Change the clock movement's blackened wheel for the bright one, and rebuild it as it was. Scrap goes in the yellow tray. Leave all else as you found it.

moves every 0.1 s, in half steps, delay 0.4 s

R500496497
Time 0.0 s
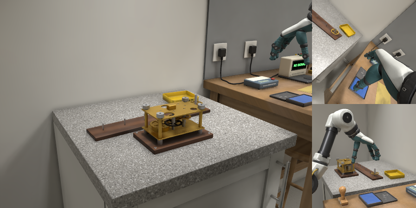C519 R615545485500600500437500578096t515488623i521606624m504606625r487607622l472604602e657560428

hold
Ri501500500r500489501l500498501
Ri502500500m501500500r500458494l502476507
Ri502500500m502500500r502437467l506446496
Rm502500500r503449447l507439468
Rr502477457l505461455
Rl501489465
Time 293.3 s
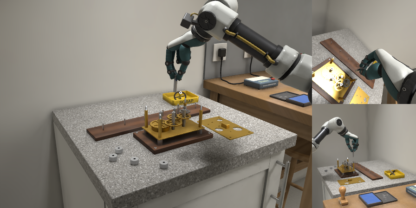C519 R517551449493600507430490571002t515538624i524555625m507554625r490542559l478541553e596542387

R515514477
R515528477
R508532487
R501534494
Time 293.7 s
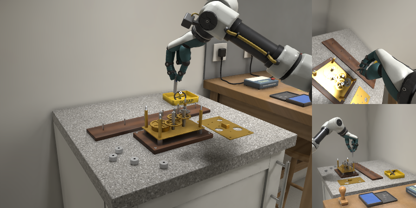C519 R517552449493600507430491571002t515538624i524555625m507554625r490542559l478541553e596542387

R499526498
R499514498
R500504497
hold
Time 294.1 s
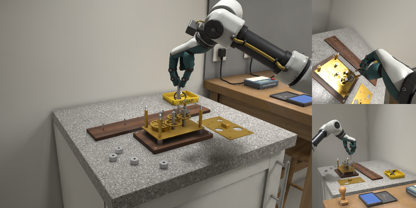C519 R519557446493600507430490571002t515538624i524555625m507554625r490542559l478541553e600544384

hold
hold
R499510498
R499524498
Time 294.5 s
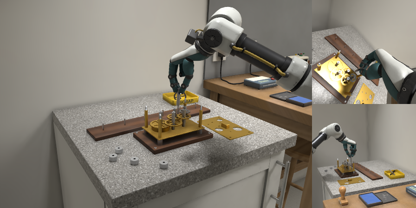C519 R519560446493600507430491571002t515538624i524555625m507554625r490542559l478541553e601545384

R499538498
R499540498
R499542498
R499538498t499504499i500498500r500500499
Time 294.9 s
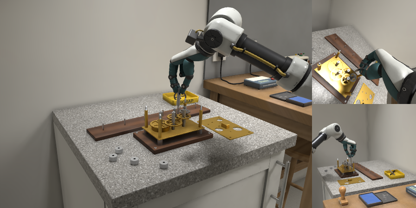C519 R519562446493600507430491571002t515538624i524555625m507554625r490542559l478541553e601546383

R499524498t500501500i500499500m500499500r500500499
R499510498t500499500i500501500m500501500r500500501
R499502498t500496500i500503500m500503500r500500501
Rt500495500i500504500m500504500
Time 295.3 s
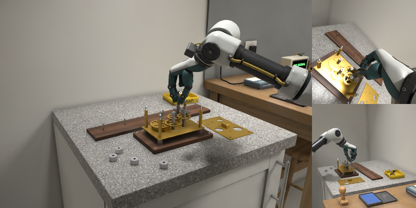C519 R519570446493600506430491571002t515538624i524555625m507554625r490542559l478541553e601548380

hold
R499502498m500502500
Rt500495501
hold
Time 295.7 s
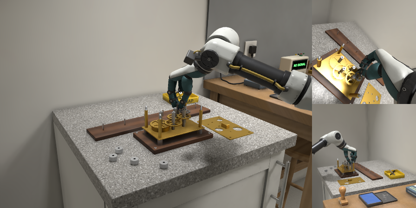C519 R518572446493600507430490571004t515538624i524557625m507556625r490542559l478541553e600548379

Rt500495501
R502492496
R502478496t500494501
R502462496
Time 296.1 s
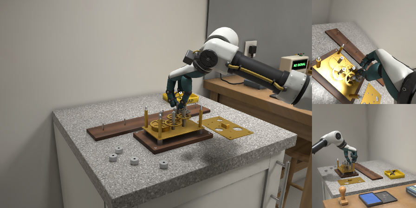C519 R518572447493600507430490571008t515536624i524560625m507559625r490542559l478541553e600548379

R500452497t499495501
R500458497t500499500m500501500r500499501l500500501
R500474497t500502500r500500502
Rm500501500r500500502l501498503
R499496498i500501500r500500502l501498503
